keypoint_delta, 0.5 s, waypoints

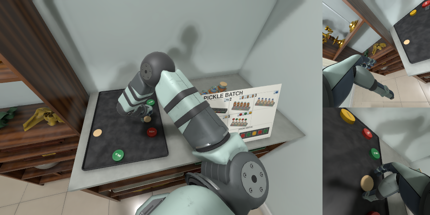R -89 594 451, 0 100 -1, 44 1 90, 60, tips 12 3 105, 20 76 106, 5 75 106, -8 34 56. L -382 319 33, 0 100 0, 62 0 -78, 81, tips 13 10 103, 18 -89 104, 3 -89 105, -11 -90 102. Base. Head -39 49. Camera 640, 0 75 66, 100 0 0

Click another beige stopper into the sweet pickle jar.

R501527500499501500499501500t500501500i500500500m500500500r500500500 L500500500500500500500500500 B500500500 E500500
